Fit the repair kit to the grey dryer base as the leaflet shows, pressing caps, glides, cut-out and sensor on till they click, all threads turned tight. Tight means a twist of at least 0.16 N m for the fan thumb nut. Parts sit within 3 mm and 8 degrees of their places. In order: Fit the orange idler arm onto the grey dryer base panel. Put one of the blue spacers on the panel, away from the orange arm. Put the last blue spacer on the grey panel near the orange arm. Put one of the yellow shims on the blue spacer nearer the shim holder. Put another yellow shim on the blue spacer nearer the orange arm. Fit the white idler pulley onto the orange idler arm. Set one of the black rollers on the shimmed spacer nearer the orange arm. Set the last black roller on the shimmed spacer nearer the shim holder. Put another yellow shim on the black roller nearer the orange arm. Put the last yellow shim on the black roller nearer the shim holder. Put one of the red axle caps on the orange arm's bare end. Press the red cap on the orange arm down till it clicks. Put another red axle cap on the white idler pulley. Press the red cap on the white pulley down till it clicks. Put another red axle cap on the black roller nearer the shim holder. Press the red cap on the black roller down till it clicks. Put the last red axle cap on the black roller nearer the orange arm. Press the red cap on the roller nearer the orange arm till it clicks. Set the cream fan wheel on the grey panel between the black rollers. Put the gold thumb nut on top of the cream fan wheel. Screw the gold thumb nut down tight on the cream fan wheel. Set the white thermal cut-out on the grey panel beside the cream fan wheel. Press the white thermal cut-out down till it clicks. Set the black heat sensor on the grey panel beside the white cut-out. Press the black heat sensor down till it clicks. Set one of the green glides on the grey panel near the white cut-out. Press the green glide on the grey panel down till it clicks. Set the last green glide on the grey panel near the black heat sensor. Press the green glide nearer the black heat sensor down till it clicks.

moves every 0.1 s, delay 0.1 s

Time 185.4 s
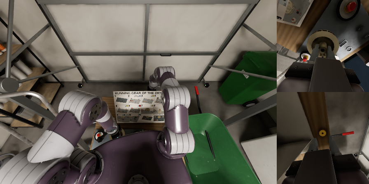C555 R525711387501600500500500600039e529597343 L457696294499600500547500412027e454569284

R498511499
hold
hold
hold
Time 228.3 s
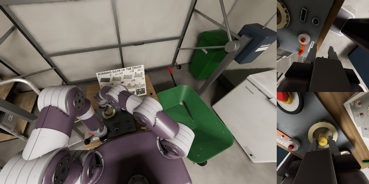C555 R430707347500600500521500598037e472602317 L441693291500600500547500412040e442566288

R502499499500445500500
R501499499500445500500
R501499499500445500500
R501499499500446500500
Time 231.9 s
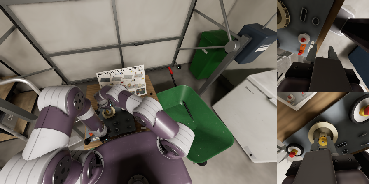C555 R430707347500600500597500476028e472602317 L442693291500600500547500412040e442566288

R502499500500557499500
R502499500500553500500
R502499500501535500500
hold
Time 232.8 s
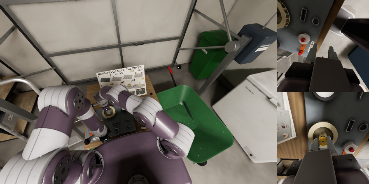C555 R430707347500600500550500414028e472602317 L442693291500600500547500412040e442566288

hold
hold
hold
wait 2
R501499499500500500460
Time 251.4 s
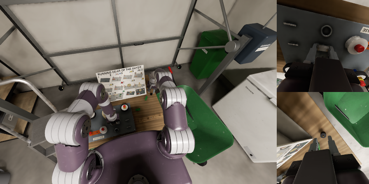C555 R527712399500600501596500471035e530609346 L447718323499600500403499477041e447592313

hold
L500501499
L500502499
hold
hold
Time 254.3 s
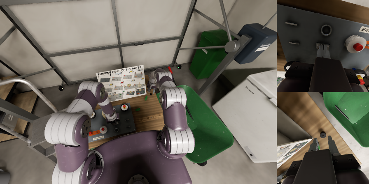C555 R527712400500600501596500471035e530609346 L447717323500600500403500477002e446590313

L499505499
L499507499
L499510499
L499513499
hold
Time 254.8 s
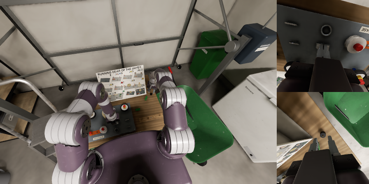C555 R527712400500600501596500471035e529609347 L447717324499600500403499477002e446591314

L499512499
L499507499
L499502499
L499501499
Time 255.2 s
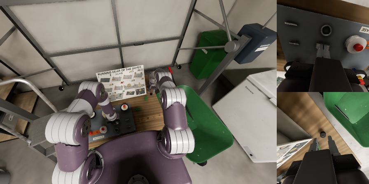C555 R527712400500600501596500471035e529609347 L447717323500600500403500477002e446590314

hold
hold
hold
R501507500
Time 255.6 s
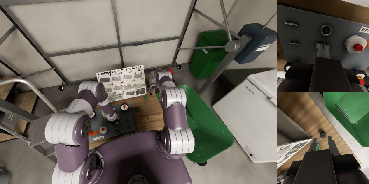C555 R527712400500600501596500471035e530609346 L447717323500600500403500477002e446590313

R501516501500500501500
R501522500
R500521499500500500500
R500513498
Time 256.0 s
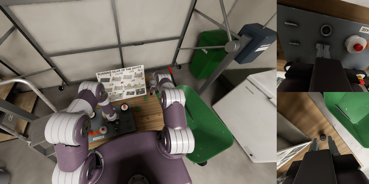C555 R528718400499600500596501471035e530615347 L447717323500600500403500477002e446590313

hold
hold
R499499499500500500465
hold
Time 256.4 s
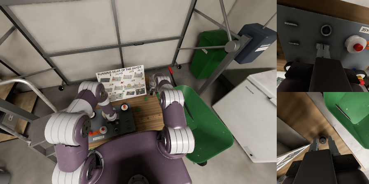C555 R528721400500600500596500471035e530618347 L447717323500600500403500477002e446591313

hold
hold
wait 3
R499490499 L499492499500498500500
R497480496 L498483498500495500500
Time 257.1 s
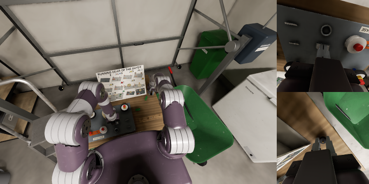C555 R528721400500600500596500471022e530618347 L447717323500600500403500476002e446591313

R488472485 L493476492501485500500
R477471471 L487475483501474500500
R469478461 L482479477500468499500
R464489456 L481486477500467499500
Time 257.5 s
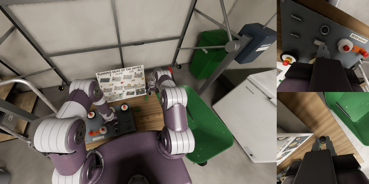C555 R522710392500600501596500471022e527605344 L444707319500600501412500452002e444582308

R463496455 L481491479500467500500
R463498456 L482493480499467500500
R464498455 L484493480499467500500
R463498454 L484492480500466500500
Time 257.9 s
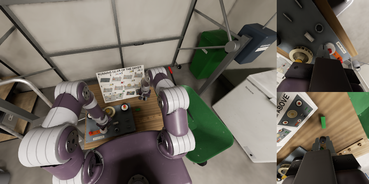C555 R507709375500600501596500471022e518594338 L436704311500600500445501417002e437577302

R463497454 L484492481500466500500
R462497454 L484493481500466500500e488494480
R463498455 L484493482500467500500e489495478
R463498455 L484493482499467500500e487494484
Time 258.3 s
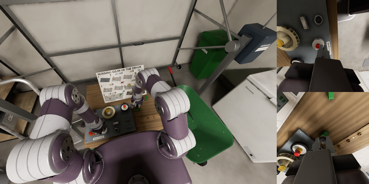C555 R491707357500600501596500471022e507588330 L430700303500600501491501400002e432574296

R463498456 L484492481499467500500
R463498455 L483493481500466500500
R464498455 L483493479500466500500
R464498455 L483492478500467500500
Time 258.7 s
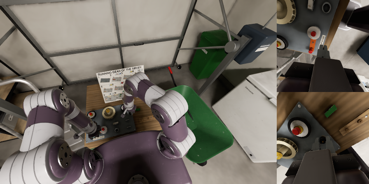C555 R476708339500600501596500471022e495586320 L422698296500600500539500408002e426572289

R463498455 L482492475500467500500
R463498455 L481492475500469500500
R464500456 L483493479500476500500
R466504458 L489495484500484500500
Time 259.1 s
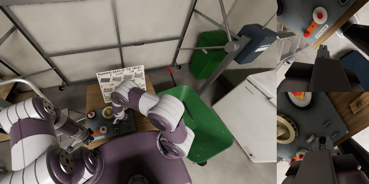C555 R461707321500600501596500471022e484585308 L414695287500600501576500435002e421569279

R474511468 L495498490499492500500
R484516480 L499499496499497501500
R493515491 Le479498523
R498510497 Le484498517
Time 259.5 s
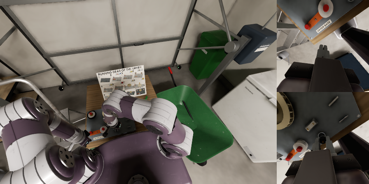C555 R451712310500600500596500471022e476589300 L412694284500600500583500444002e418568277

R501505499
R502502499 Le487498512
hold
hold
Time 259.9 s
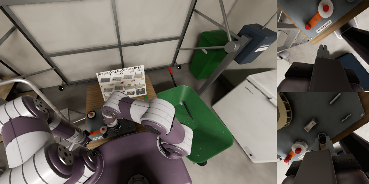C555 R451714310500600500596500471022e475592299 L412694284500600500583500444002e417567278

hold
Le488498511
hold
Le488498511
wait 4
R502500500 L503499500
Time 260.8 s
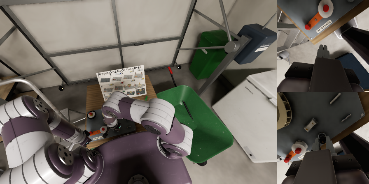C555 R451714310500600500596500471022e475592299 L412694284500600500583500444002e417567278

Le489498512
L502499500
Le488498511
Le488498511
hold
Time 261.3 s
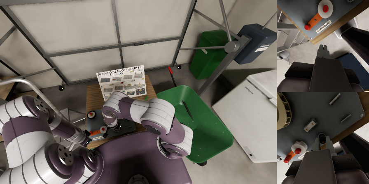C555 R451714310500600500596500471022e475592299 L412694284500600500583500444002e417567279

hold
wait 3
R500501500
R499504501
R499505501
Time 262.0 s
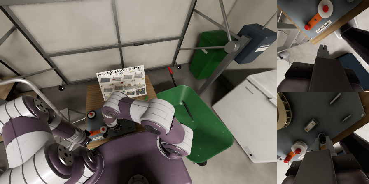C555 R451715310500600500596500471022e475592299 L412694284500600500583500444002e417567279

R499505501
R500506500
R501507500
R501506499
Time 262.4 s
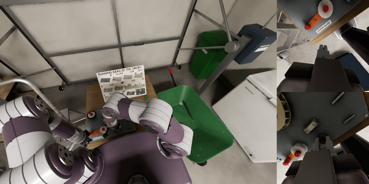C555 R450718310500600500596500471022e474595300 L412694284499600500583500444002e417567279

R501503499
hold
hold
R501500500500500500510
R501498500
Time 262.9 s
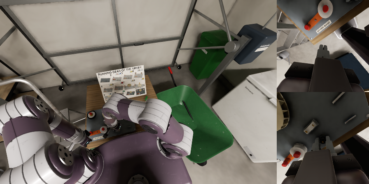C555 R450719310500600500596500471022e474596300 L412694284500600500583500444002e417568279

R501490500
R502483500
R502486500
hold
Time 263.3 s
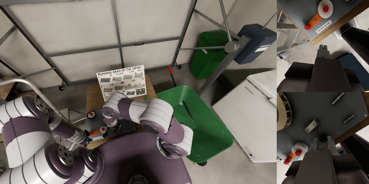C555 R450715310500600500596500471032e475593299 L412694284500600500583500444002e417567279

hold
R500500499500500500477
hold
R501499500
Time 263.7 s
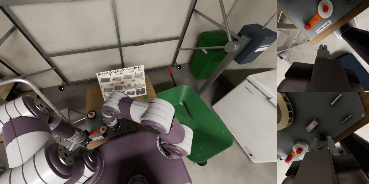C555 R450714310500600500596500471031e475592299 L412694284500600500583500444002e417567279

hold
hold
R501503499
R501507499
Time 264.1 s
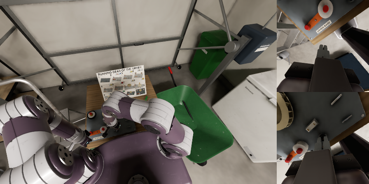C555 R450714311500600500596500471009e475592299 L412694284499600500583500444002e417567279

R501507499
R501505500
R501502500
hold
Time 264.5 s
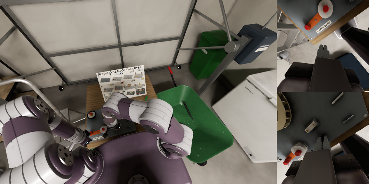C555 R450717310500600500596500471009e474594300 L412694284500600500583500444002e417567279

hold
R501504499
R501507499
R502510500
R502511500
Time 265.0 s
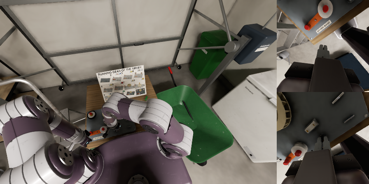C555 R450717311500600500596500471009e474595300 L412694284499600500583500444002e417568279

R502512500
R502511500
R500500501
hold
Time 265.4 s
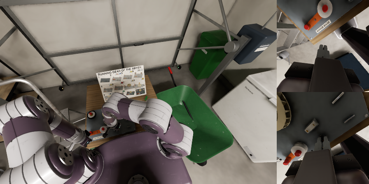C555 R449717311500600500596500471009e473595301 L412694284499600500583501444002e416568279

hold
hold
hold
R501501500
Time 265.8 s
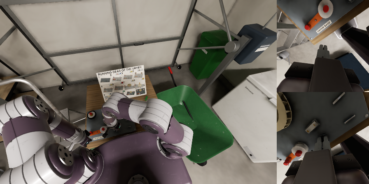C555 R450717311500600500596500471009e474595300 L412694284500600500583500444002e417567279

R501502500
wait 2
R502493500
R505484501 L502500501500500500505
R519475504 L508500505498499498500
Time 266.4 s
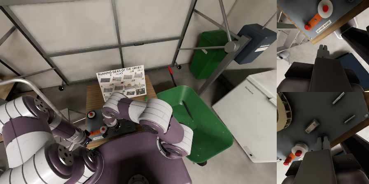C555 R450716311500600500596500471009e474594300 L412694284500600500583500444002e417567279

R536473507 L517501511495497497506
R549479510 L529503521492495497500
R554486512500500500500 L537505530491493498506
R551491511 L538506532492491500500
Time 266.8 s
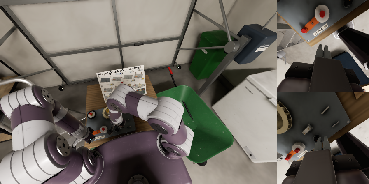C555 R462706314499600500596501471009e483583303 L419695289503600493585494447007e418568292

R547492509 L536505530493491501500
R536493506 L528503521496493501500
R520496502 L515501510
L504499503500498500500
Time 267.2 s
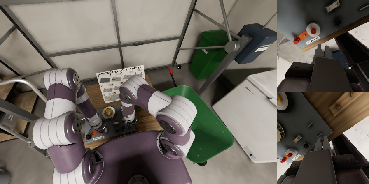C555 R480703317499600500596501471009e492578306 L432698299502598483590491458013e430571312

hold
L498499500
hold
Le499500506
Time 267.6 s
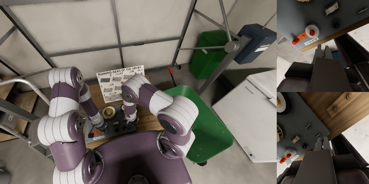C555 R482703318500600500596500471009e494577308 L433697300502598483591491460013e431571314

Le499501510
Le498501512
R504499500 L503500501500500501506
R510498501 L507501505499499501500
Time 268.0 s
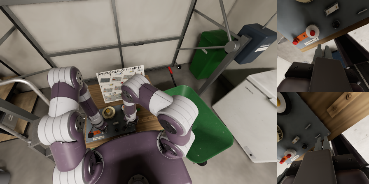C555 R482703317500600500596500471009e493577308 L433697300502598483591491460013e431571314

R515497503 L511501508499497501500
R517497503 L514501510499496501500
R517497503 L515501510499496501500
R517497502 L512501509498497502500
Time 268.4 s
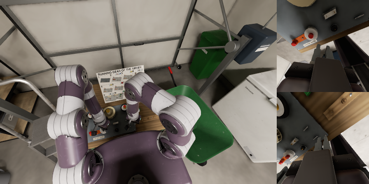C555 R487702319500600500596500471009e497576309 L436698303501598482592492463019e435572318

R516497502 L510501510498497503500
R524495505 L516502517498494504506
R540494508e533494508 L529504528497491505500e534507495
R551491510e544492512 L539504536497488507513e541509489
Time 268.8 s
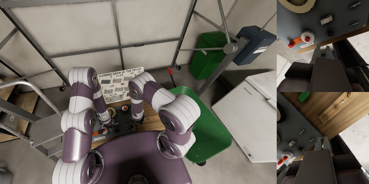C555 R495707321500600500596500471009e500580314 L442706308500598481595494469019e442580323

R556490510e547491512 L542503538498487509500e543510487
R556488512 L543502539502486508507
R554489512 L542505537503486504500
R545489511 L541506538504486503506
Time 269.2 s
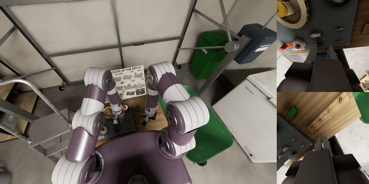C555 R516698325499600500596501471009e518571319 L458702322494598479599503486039e457578319

R533492508 L540507537505487502500
R520494506 L541506537507488501505
L541506537508488499500
L542508538509489498504
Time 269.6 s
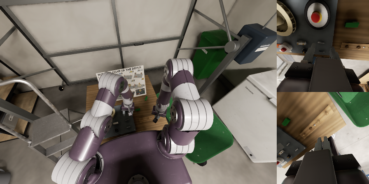C555 R531696328499600500596501471009e532569321 L476705338493598484600508504050e468586319

L540511537510490497500
L533514531510492496500
L522517520508494496500
L511517510505496497500
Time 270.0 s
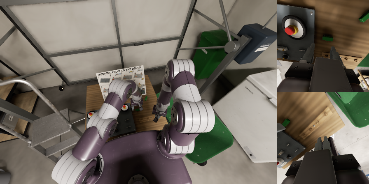C555 R532695328500600500596500471009e532568320 L492710353497600495598504519054e475596319

L503513504
L500507501502500499503
L499503499
L499501498
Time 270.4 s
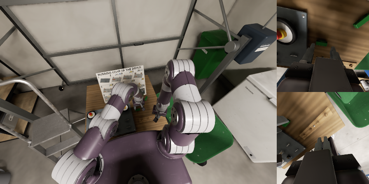C555 R532695328500600500596500471009e532568319 L495715356499600500597501523055e477602319

hold
hold
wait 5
R498499498 L498499498
hold
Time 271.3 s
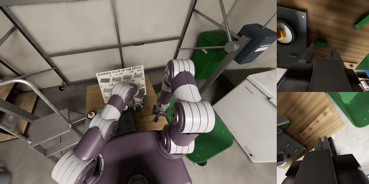C555 R532695328500600500596500471009e532568319 L495716356499600500597501523057e477602320

hold
hold
L497507499
L495515499499500499500
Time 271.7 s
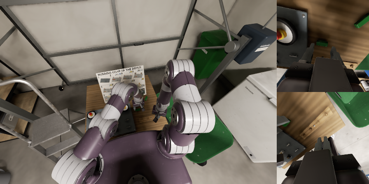C555 R531695328500600500596500471009e532568319 L495716355499600500597501523057e477601320

L495520499
L497519500
L499512499
L499503499501500500500
